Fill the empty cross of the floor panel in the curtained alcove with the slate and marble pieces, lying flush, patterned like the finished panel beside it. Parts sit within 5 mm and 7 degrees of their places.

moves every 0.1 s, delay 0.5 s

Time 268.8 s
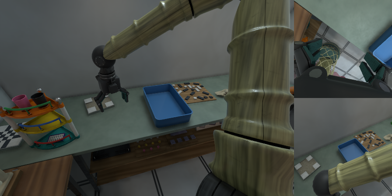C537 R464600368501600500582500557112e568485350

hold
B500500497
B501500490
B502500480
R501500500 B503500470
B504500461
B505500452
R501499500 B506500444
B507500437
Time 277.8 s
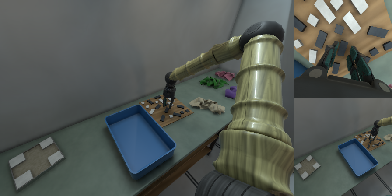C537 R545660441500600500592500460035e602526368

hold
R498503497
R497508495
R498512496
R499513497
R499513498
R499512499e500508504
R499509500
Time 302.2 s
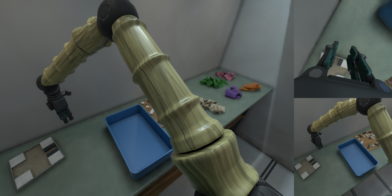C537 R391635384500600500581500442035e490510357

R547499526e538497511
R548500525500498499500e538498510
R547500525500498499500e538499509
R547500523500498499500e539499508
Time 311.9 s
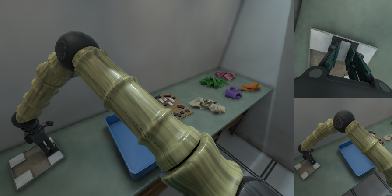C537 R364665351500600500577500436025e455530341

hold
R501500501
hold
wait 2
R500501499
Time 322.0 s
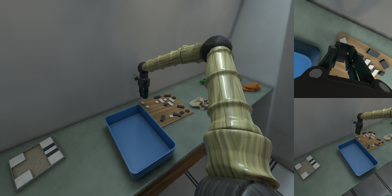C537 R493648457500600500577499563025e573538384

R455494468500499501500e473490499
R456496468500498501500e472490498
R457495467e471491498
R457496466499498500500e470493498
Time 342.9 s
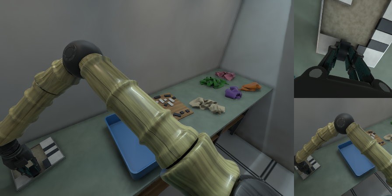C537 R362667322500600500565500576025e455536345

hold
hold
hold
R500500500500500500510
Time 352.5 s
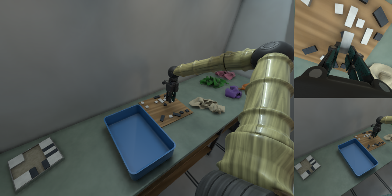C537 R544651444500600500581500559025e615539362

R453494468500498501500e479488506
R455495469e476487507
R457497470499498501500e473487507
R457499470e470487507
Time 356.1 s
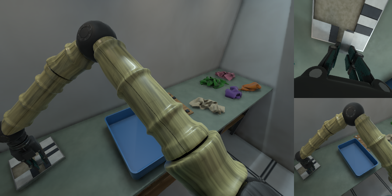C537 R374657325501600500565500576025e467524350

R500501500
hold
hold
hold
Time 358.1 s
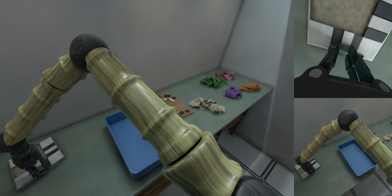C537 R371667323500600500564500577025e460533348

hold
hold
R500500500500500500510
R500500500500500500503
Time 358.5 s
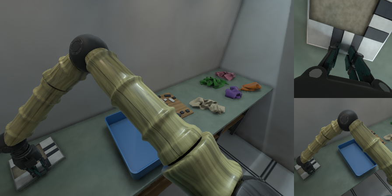C537 R371668323500600500564500577025e460533348

R500499500
R500497500
R501493500500500500507
R501489500500499500500e505495503
R504482502500498500500e510491505
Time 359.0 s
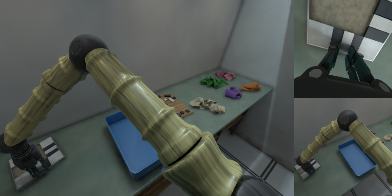C537 R371668323500600500564500577030e460533348

R509475505500497500500e516484506
R519469510500496500500e525478510
R530467516500495500500e535474515
R539470522500494500500e542475518
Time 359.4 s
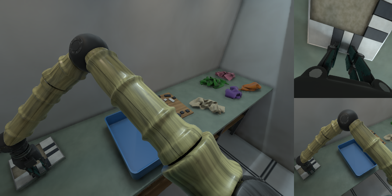C537 R371666323500600500564500577028e461532348

R544475525500494499500e546478520
R547481526500494499500e547483520
R548486526500494499500e549486520
R549490527500494499500e549489519
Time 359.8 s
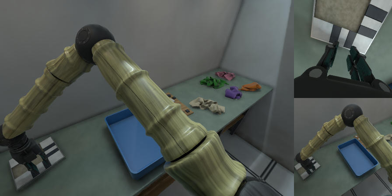C537 R377655326500600500560500580035e472522353

R549492528500494499500e549491517
R549493527500494500500e550493516
R549495527500494499500e551495515
R549496527500494499500e551497513
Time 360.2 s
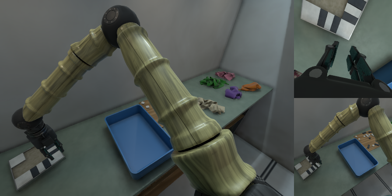C537 R396645337500600500553500585035e493514361

R550498528500495499500e552500512
R550498528500495499500e553501510
R550499527500494499500e553503508
R549500527500494499500e553505507
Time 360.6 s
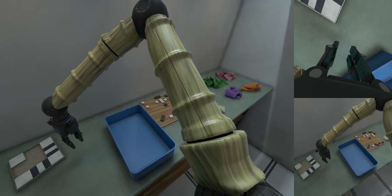C537 R418641349499600500545500589035e515510368

R548500527500494499500e553506505
R549501528500494499500e554507502
R549500528501494500500e555509499
R549500527501494499500e555510498
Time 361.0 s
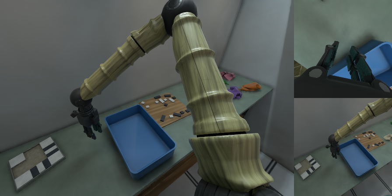C537 R439640361500600500537500593035e539511373

R550500527500494499500e554512496
R549500528500495499500e554515494
R549499528501495499500e554515491
R550500528501494499500e552516489
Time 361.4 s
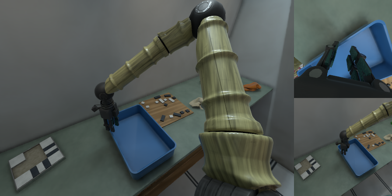C537 R460640373499600500528501596035e563514374

R549500528500494499500e550518487
R549500528500494499500e549520485
R549500527501494499500e547522484
R549499527501495499500e545523483
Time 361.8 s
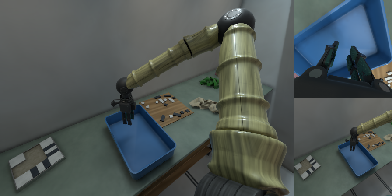C537 R479640383499600499521501598035e582519373

R550499528501495499500e543525482
R550501528500494499500e540528482
R549504528500494499500e537531483
R547510527501494499500e531531485
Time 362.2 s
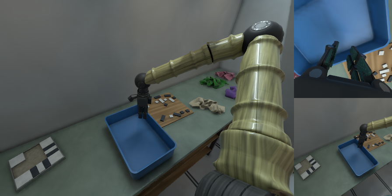C537 R503640396499600499510501599035e610530365

R545519526501494499500e526531487
R538529522501495498500e518529492
R530537517501495498500
R519538511500495499500
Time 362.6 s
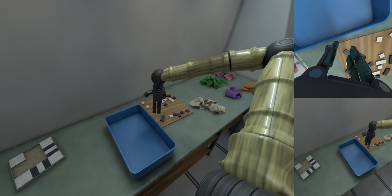C537 R522640407499600499503501600035e625540359

R510534507501496499500
R504526503501498499500
R501518500501499500500
R499511499501499500500
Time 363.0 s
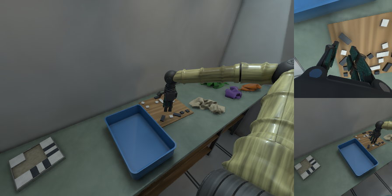C537 R542651418499600500493500600035e637556353

R499505499
R499502500
R500501500500500500500
R500500500
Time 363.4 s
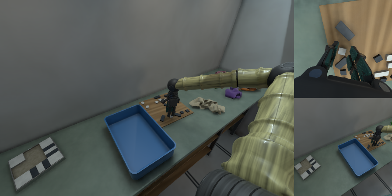C537 R546664420500600500488500599035e634557355

hold
hold
R499502499e499502501
R499504499e498502502
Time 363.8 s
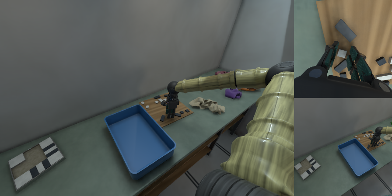C537 R547667421500600500487500599035e634557356

R499506499e498501502
R499506499e498500502
R500504499e498501502
R500502500e499500501
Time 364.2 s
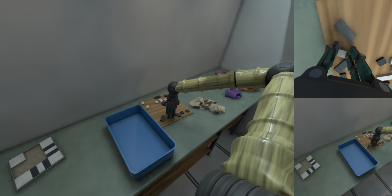C537 R547668421500600500487500599035e634557356

Re499501501
hold
hold
R499499499500500500485
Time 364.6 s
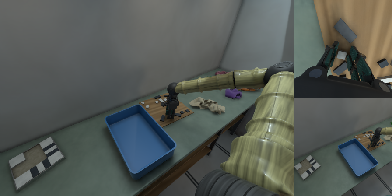C537 R547670421500600500487500599035e633557357

hold
R500500499
hold
hold
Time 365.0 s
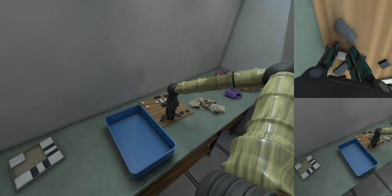C537 R547671421500600500487500599035e633557358

R499500500500500500494
hold
hold
hold
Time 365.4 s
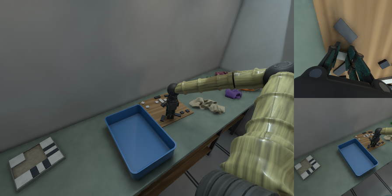C537 R547671421500600500487500599025e633557358

R500494499
R500486499
R498475499500502500500
R495466498500503500500e508498492
R489458495500504499500e503493495
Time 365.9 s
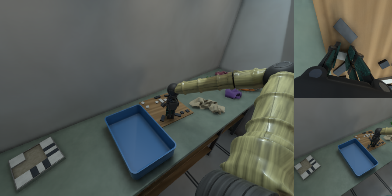C537 R547671421500600500487500599025e633557358

R481454491500505499500e496484499
R469458487499506500500e487473505
R461467483499506500500e479469510
R454478480500505500500e470465514
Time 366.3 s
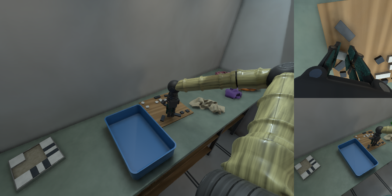C537 R546661421499600500489500599025e636557354

R450486479500505500500e465467517
R449492478500506500500e461471518
R449498478499506501500e459475518
R449501479499505501500e457477518
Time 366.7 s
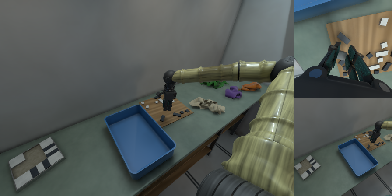C537 R536645416500600500497500600025e633551354

R450500480500505501500e455479517
R449500479500506501500e453480516
R448499478500506501500e452482514
R448499478500506501500e451485513
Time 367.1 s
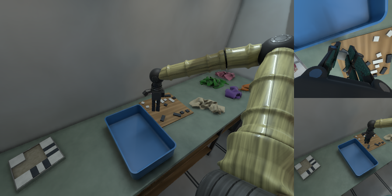C537 R513640407501600500506500600025e614532364

R449500478500505501500e451487511
R449500479500505501500e449487509
R449500479500506501500e449489507
R448499479500506501500e449491505
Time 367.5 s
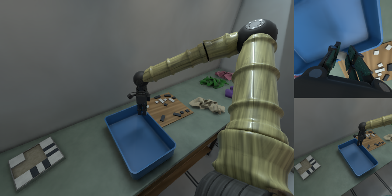C537 R491640397501600500515500599025e592523371

R449500479500506501500e449492503
R449500479499505501500e448493501
R449500479499505501500e449495499
R449499479500506501500e450497498
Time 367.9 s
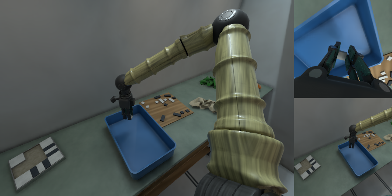C537 R469640388501600500523499597025e569517375

R449500478500506501500e450498496
R449499478500505501500e450499494
R450500479500505501500e451501493
R450501479500506501500e452502491
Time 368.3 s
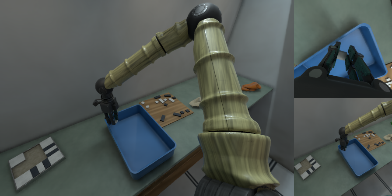C537 R450640380501600500530500595025e552515376

R450502479500506501500e451505490
R450502479500505500500e452506488
R450503479500505500500e453507487
R450505479500506501500e454509486
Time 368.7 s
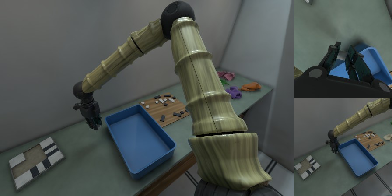C537 R428640371501600500538500593025e529513374

R450506479500506501500e455511485
R451509479500505501500e455514484
R451511479501505501500e456516483
R452514479501506501500e456519482
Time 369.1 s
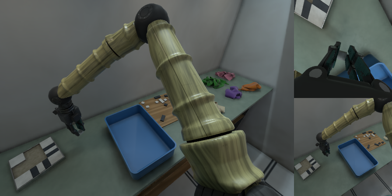C537 R406641361501600500545500589025e508515369

R454518480500506501500e458522482
R458524483500505501500e461525483
R464528486500505501500e465527485
R475529490500504501500e473524489
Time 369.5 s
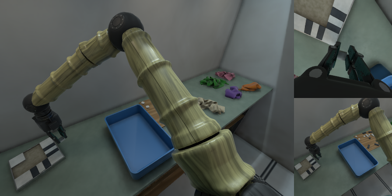C537 R385644352501600500553500585025e487520363

R485527495501503501500e482520493
R493521498501503501500
R498516499
R499508501
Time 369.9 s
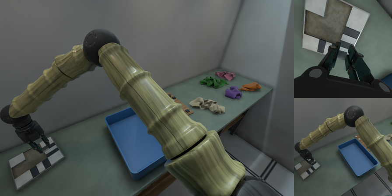C537 R363655343501600499561500579025e465533353

R500504501
R501502500
hold
R500500500
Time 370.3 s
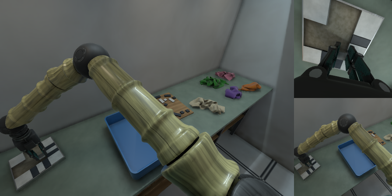C537 R359665341500600500564500577025e459540351

hold
hold
R500501500500501500500
R500503500
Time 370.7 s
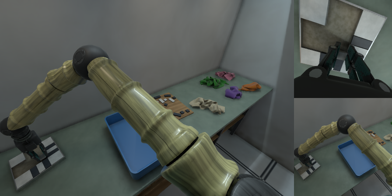C537 R359666341500600500564500577025e459541351

R500504499
R500504499
R502502500
R503501501
hold
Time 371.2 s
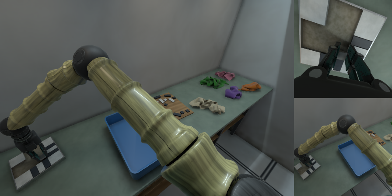C537 R359666342500600500564500576025e458541351

R500501500
hold
hold
hold
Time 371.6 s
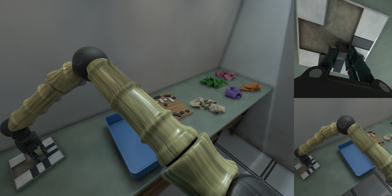C537 R359668342500600500564500576025e458541351

R500500499500500500510
R500500499500500500503
R500499500
R500497500
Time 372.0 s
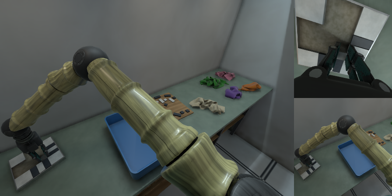C537 R360668342500600500564500576025e458542351

R501493500500500500507
R501489500
R504482502e509489504
R509474504500499500500e515484507
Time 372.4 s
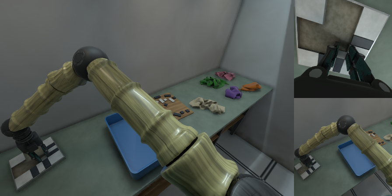C537 R360668342500600500564500576028e458542351

R520469509500498500500
R532467513500498500500
R541469517500498500500e540469516
R546475520499498500500e544474519
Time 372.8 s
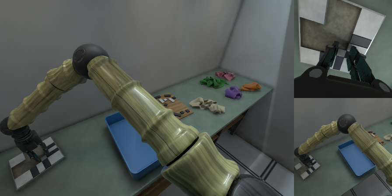C537 R360663342500600500564500576035e460538351

R549481522499497499500e545478519
R551485523500497499500e546480518
R552489522500498499500e547483517
R553492522500498499500e547486515
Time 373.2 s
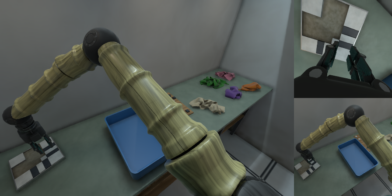C537 R370651346500600501563500578035e469529355

R553494523500497499500e548488514
R552495523e548491513
R552496522500498499500e548493512
R553498522500497499500e549494511
